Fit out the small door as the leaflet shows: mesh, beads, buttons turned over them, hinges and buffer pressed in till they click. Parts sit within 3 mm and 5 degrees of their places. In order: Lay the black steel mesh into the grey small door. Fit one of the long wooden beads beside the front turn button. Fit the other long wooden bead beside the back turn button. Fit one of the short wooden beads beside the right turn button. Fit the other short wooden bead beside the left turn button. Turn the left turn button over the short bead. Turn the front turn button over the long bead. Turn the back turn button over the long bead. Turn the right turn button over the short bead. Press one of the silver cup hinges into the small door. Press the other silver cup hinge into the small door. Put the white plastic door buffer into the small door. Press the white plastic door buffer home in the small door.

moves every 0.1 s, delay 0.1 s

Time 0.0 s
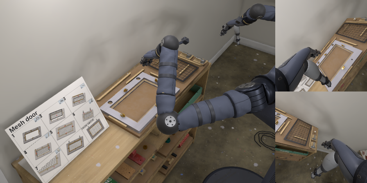C542 R627704583500600500446500584096t515488623i521606624m504606625r487607622l472604602e714680588 L521702511500600500554500416096t515512623i521394624m504394625r487393622l472396602e529701426

hold
B500500503
B500500510
B500500520
L499500499 B500500531
L499500498 B500500541
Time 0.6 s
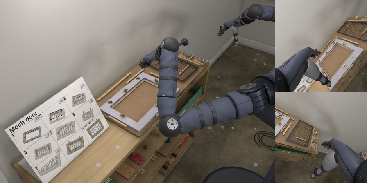C542 R623704581500600500442500582096t515488623i521606624m504606625r487607622l472604602e710680589 L519702506500600500558500418096t515512623i521394624m504394625r487393622l472396602e530701422

R498500499 B500500550
B500500557
L500500499 B500500564
B500500569
R500499499 B500500574
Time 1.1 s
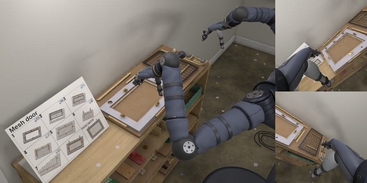C542 R598704570500600500427500568096t515488623i521606624m504606625r487607622l472604602e685680595 L513702474500600500573500432096t515512623i521394624m504394625r487393622l472396602e540701397

L500500499 B500500578
B500500581
B500500581
B500500581
B500500579
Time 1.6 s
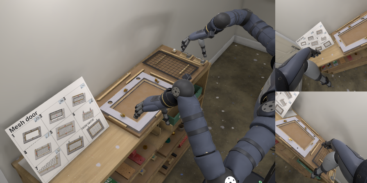C542 R567704543500600500409500541096t515488623i521606624m504606625r487607622l472604602e637680594 L516702425500600500591500459096t515512623i521394624m504394625r487393622l472396602e570701357

B500500576
B500500571
B500500566
B500500559
B500500551
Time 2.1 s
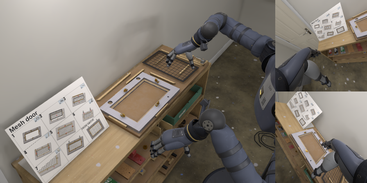C542 R549704514500600500401500516096t515488623i521606624m504606625r487607622l472604602e603680582 L531702388500600500599500484096t515512623i521394624m504394625r487393622l472396602e600701336

R501500501 B500500543
B500500534
L500500502 B500500524
R500500502 B500500513
L499499502 B502500505
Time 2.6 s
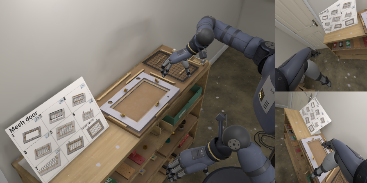C542 R544704501500600500400500505096t515488623i521606624m504606625r487607622l472604602e590680575 L540703373500600500600500495096t515512623i521394624m504394625r487393622l472396602e614701330

B510500500
B523500499
B536500500
R494503500 L494503500 B547500500
B556500500
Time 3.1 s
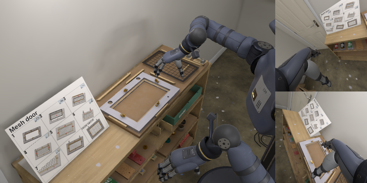C542 R530703502500600500400500505096t515488623i521606624m504606625r487607622l472604602e576680575 L526702374500600500600500496096t515512623i521394624m504394625r487393622l472396602e600701331

B561500500
B563500500
B561500500
B556500500
B547500500
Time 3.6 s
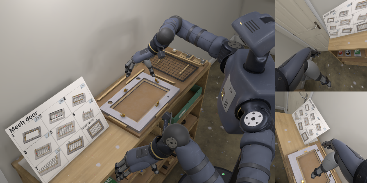C542 R497704503500600500400500505096t515488623i521606624m504606625r487607622l472604602e543680577 L493703375500600500600500496096t515512623i521394624m504394625r487393622l472396602e568701332

B537500500
B525500501
B511500500
B502500493
B499500480
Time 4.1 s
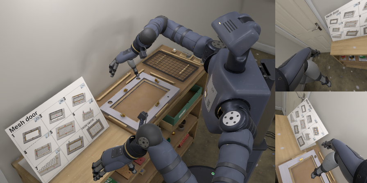C542 R486704504500600500400500505096t515488623i521606624m504606625r487607622l472604602e533680578 L481703376500600500600500495096t515512623i521394624m504394625r487393622l472396602e555701333

L502499501 B499500465
R499501503 L498500503 B500500452
B500500441
L498500502 B500500432
R502499501 L501499501 B500500427
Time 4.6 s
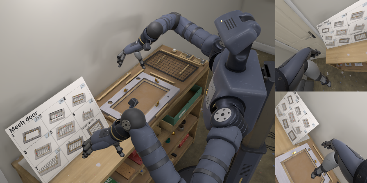C542 R496704526500600500403500523096t515488623i521606624m504606625r487607622l472604602e555680590 L467703401500600500597500477096t515512623i521394624m504394625r487393622l472396602e532701345

L502499501 B500500427
B500500429
B500500434
L500500499 B500500443
R500500499 B500500455
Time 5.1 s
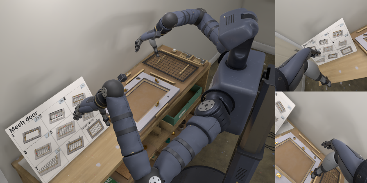C542 R515704553500600500412500547096t515488623i521606624m504606625r487607622l472604602e589680599 L456702439500600500588500453096t515512623i521394624m504394625r487393622l472396602e504701368

B500500468
L500500498 B500500482
R499500498
R498500498 L499500497
L500500498
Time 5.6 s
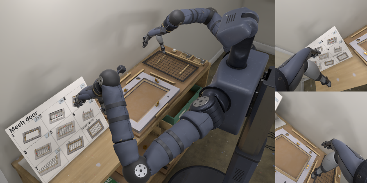C542 R521704558500600500415500553096t515488623i521606624m504606625r487607622l472604602e597680599 L455702448500600500585500447096t515512623i521394624m504394625r487393622l472396602e499701374

hold
hold
hold
hold
hold
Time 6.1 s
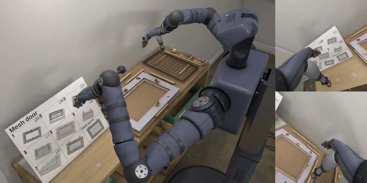C542 R521704558500600500415500553096t515488623i521606624m504606625r487607622l472604602e597680599 L455702448500600500585500447096t515512623i521394624m504394625r487393622l472396602e499701374

R500500499
R501502498498501500500
R501505495494502500500e503500501
R501508491489503499500e505501502
R502510486484504499500e506503502
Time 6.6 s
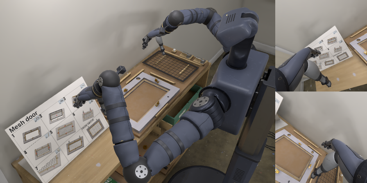C542 R521706555500600491416505555096t515488623i521606624m504606625r487607622l472604602e598680600 L455702448500600500585500447096t515512623i521394624m504394625r487393622l472396602e499701374

R504512481479507498500e509502503
R505513477475509497500e510502503
R506512474470512496500e512503503
R506509472466516494500e514504504
R506505471462520491500e515504504
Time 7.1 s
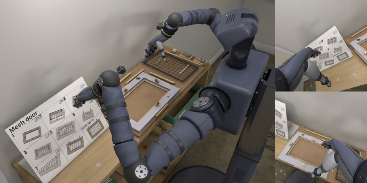C542 R523711542500587450427534559096t515488623i521606624m504606625r487607622l472604602e602681601 L455702448500600500585500447096t515512623i521394624m504394625r487393622l472396602e499701374

R505500470458524488500e516505504
R504494473455527485500e519505504
R501488478452531481500e519505503
R496483485450534477500e520505503
R491480495448537474500e521505502
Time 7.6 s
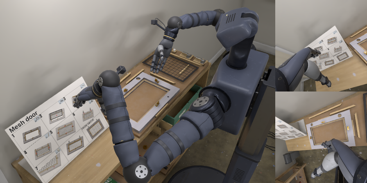C542 R524706526476526407471590533096t515488623i521606624m504606625r487607622l472604602e611683603 L455702448500600500585500447096t515512623i521394624m504394625r487393622l472396602e499701374

R486480506446539470500e523505502
R482482518444539467500e522506501
R480487530443540466500e523506500
R480495541443540464500e522505499
R482504549442539464500e522505500
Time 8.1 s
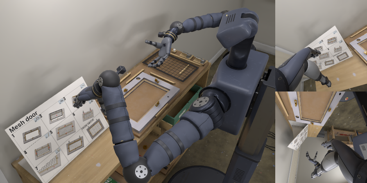C542 R512696536415478452516577438096t515488623i521606624m504606625r487607622l472604602e622686603 L455702448500600500585500447096t515512623i521394624m504394625r487393622l472396602e499701374

R486513555442538465500e522505499 Le501497498
R492523558442537467500e522506499
R499530558444537470500
R505536555447536472500
R512540550450534474500
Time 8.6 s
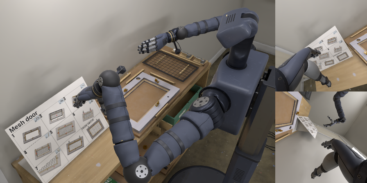C542 R508708569407528522471479406096t515488623i521606624m504606625r487607622l472604602e634688602 L455702448500600500585500447096t515512623i521394624m504394625r487393622l472396602e499700373

R517541544453533477500
R520540538458532480500
R522539531463530483500
R523535525468527486500e512500498
R522530519473523488500e510499497 Le499503502
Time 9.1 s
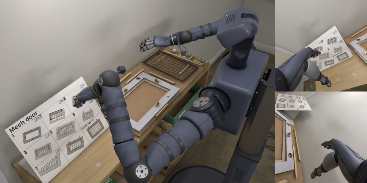C542 R519732590443579523418448475096t515488623i521606624m504606625r487607622l472604602e642690601 L455702448500600500585500447096t515512623i521394624m504394625r487393622l472396602e499700373

R519524515478519490500e508500498
R516520510483515492500e506501498
R511513506489511495500
R507508503494506497500
hold
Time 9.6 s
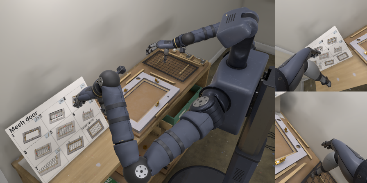C542 R529744596460591507410460517096t515488623i521606624m504606625r487607622l472604602e647690599 L455702448500600500585500447096t515512623i521394624m504394625r487393622l472396602e499701374

hold
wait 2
Ri499500500m500493500r500499500
Ri497500500m500467494r500480501l501492504
Ri495500500m501444473r501448487l503463506
Ri495500500m502448457r502437457l507439486
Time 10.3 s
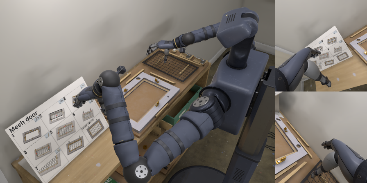C542 R529744596461592507410460517092t515488623i519606624m504585623r487595623l472600605e647690599 L455702448500600500585500447096t515512623i521394624m504394625r487393622l472396602e499701374

Rm502471460r502457447l506445457
Rm501491477r502485460l505473453
Rm501497491r501498486
Rm500500494r500500498l500501491
Rr500500498
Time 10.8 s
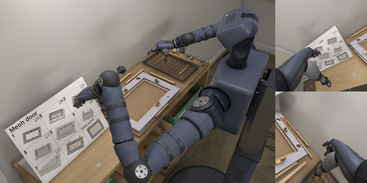C542 R529744596461592508410460517072t515488623i515605624m506543578r490540569l479539562e647690599 L455702448500600500585500447096t515512623i521394624m504394625r487393622l472396602e499701374

Rt500502501i500494502m500501498r500501496l500500499
R505503504500499497500t500511502i500484502r500500497l500500499
R511506508500497494500t500512501i500484501
R517509513499495491500t500513501i500489500
R521511517499493489500i500491499
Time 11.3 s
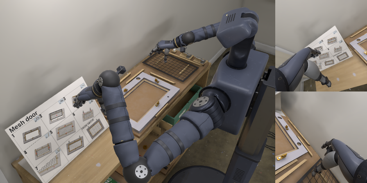C542 R532746598466594506407465514055t515497624i515589626m506544574r490540566l479539560e649689599 L455702448500600500585500447096t515512623i521394624m504394625r487393622l472396602e499701374

R524513519499491488500i500495500
R527515521499490486500t500502498i500495500
R529517522499490484500t500507499i500496500
R529519520499489485500t500509500i500497500
R524521517500491487500i500491499m500500499r500500499l500500499
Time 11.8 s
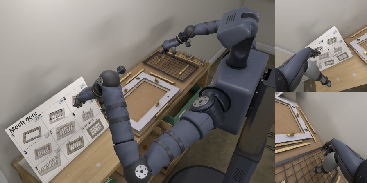C542 R545753608487599501401487501042t515506625i515582625m506544574r490540566l479539560e651688598 L455702448500600500585500447096t515512623i521394624m504394625r487393622l472396602e499701374

R514520510500495492500t499500500i500499500m500499500r500501500l501500500
R506516504500497496500t500504500i500496500m500500499
R502509501t500501500i500504501m500500501r500500501
Rt500502500i500503500
hold
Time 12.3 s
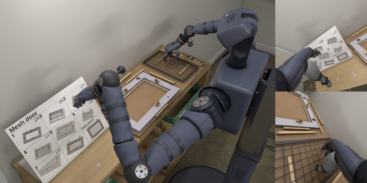C542 R553762613500600500400500491032t515513625i515577625m506544574r490541566l479539560e649688599 L455702448500600500585500447096t515512623i521394624m504394625r487393622l472396602e499701374

Rr500500499
hold
Rm500500499
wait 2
R500505500
R500511500
R500515501
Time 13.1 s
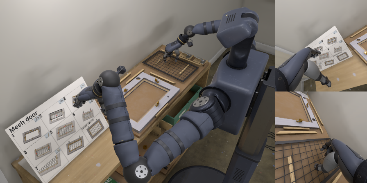C542 R553763613500600500400500491034t515513625i515581625m506544574r490540566l479539560e649689599 L455702448500600500585500447096t515512623i521394624m504394625r487393622l472396602e499701374

R500515501
R500515500e495499502
R500512500
R500507501
hold
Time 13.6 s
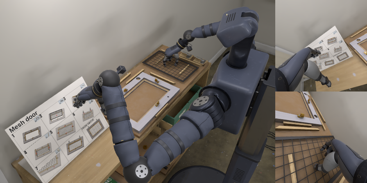C542 R553771613500600500400500491034t515513625i515581625m506544574r490540566l479539560e646689600 L455702448500600500585500447096t515512623i521394624m504394625r487393622l472396602e499700373

hold
hold
Rt500505500i500495500
hold
Rt500505500i500495500
Rt500505500i500496500
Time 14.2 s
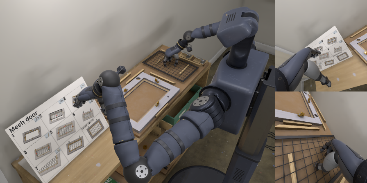C542 R553771613500600500400500491026t515519625i515575625m506544574r490540566l479539560e646689600 L455702448500600500585500447096t515512623i521394624m504394625r487393622l472396602e499700373

Ri500495500
Rt500504499
Rt500501499i500499500
Rt500505499i500496499m500500499r500500499l500500499
Rt500506499i500495499m500500497r500500497l500500497
hold
Rt500505500i500497500m500500497r500500497l500500497
Rt500504500m500500497r500500497
Rr500501498l500501498
Rt500503499m500500498
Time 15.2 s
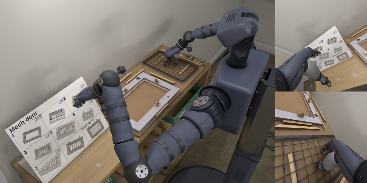C542 R553771613500600500400500491022t515521625i515573625m506544569r490540562l479539556e646689600 L455702448500600500585500447096t515512623i521394624m504394625r487393622l472396602e499700373

R500498499
R500490499
R499481499
R497470496500498500500
R494464490500494500500
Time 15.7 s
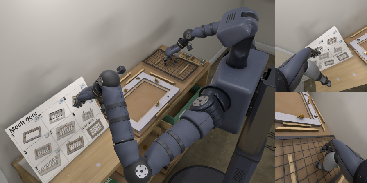C542 R553767613500600500400500491022t515521624i515573625m506544568r490541561l479540555e647689599 L455702448500600500585500447096t515512623i521394624m504394625r487393622l472396602e499700373

R488474480500488500500
R483489472500484500500
R481497469500482500500t500504500i501495499r500501499e478496506 Le500500499
R481499468500481500500t500506500i501494499m500500499l500500499e476495506
R480499468500481500500t500507499i501493499r499501498
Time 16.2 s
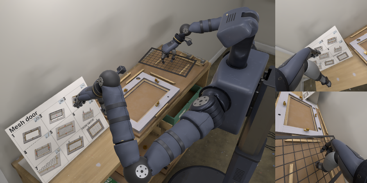C542 R546757602500600500405500469022t515521624i515573625m506544568r490541561l479540555e643687600 L455702448500600500585500447096t515512623i521394624m504394625r487393622l472396602e499700373

R481500468500482500500m500501498l500501499
R481500468500482500500l500501499
R481499468499482500500r500500499
R481499469499481500500
R481499469500481500500e468500501
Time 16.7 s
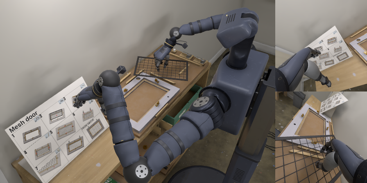C542 R534757583500600500423500436022t515522624i515572625m506545566r490542559l478541553e625687603 L455702448500600500585500447096t515512623i521394624m504394625r487393622l472396602e499700373

R481499468500482500500e466498499 Le499502502
R481499468500482500500e466500498
R481500468500482500500e465502496
R481500468500482501500e463501494
R482499469499482501500
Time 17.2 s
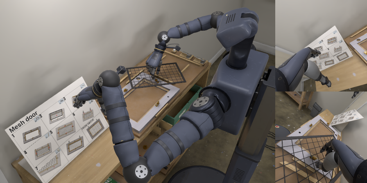C542 R524757566500600501450501414022t515522624i515572625m506545566r490542559l478541553e605687602 L455702448500600500585500448096t515512623i521394624m504394625r487393622l472396602e499701374

R482499469500481500500
R481499468500481500500
R481499468500482500500
R481499468500482500500e462502483
R481500468500482500500e461501480
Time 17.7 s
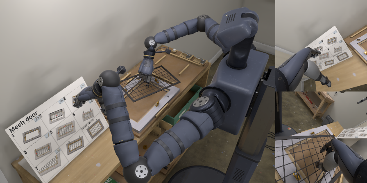C542 R514757551500600500479500402022t515522624i515572625m506545566r490542559l478541553e589689597 L455702448500600500585500447096t515512623i521394624m504394625r487393622l472396602e499701374

R481500470500482500500e461503477
R483501471500483500500
R487503478500487501500
R492505487500492500500
R497504495500497500500t502506499
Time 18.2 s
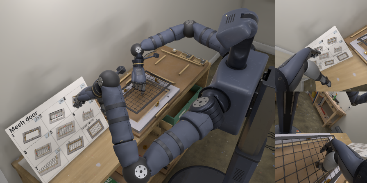C542 R504758535500600500511500401022t515522624i515572625m506545566r490542559l478541553e569692584 L455702447500600500585500447096t515512623i521394624m504394625r487393622l472396602e499701374

hold
hold
R500499500
hold
hold
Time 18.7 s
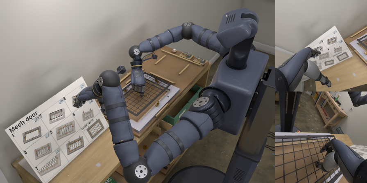C542 R504759534500600500513500401022t516522624i515572625m506545566r490542559l478541553e569693584 L455702448500600500585500447096t515512623i521394624m504394625r487393622l472396602e499701374

hold
hold
R501506499499499499500
R501513498497498498500t499506499
R501517497496499498500
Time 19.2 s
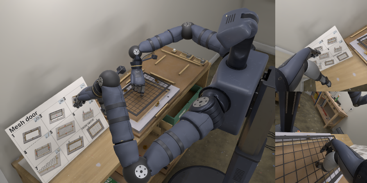C542 R504761534501600499514499401022t516522624i515572625m506545566r490542559l478541553e568695583 L455702448500600500585500447096t515512623i521394624m504394625r487393622l472396602e499701374

R500515498497499498500
R500513499498499499500
R500510500e497503497
R501506501
R500502503
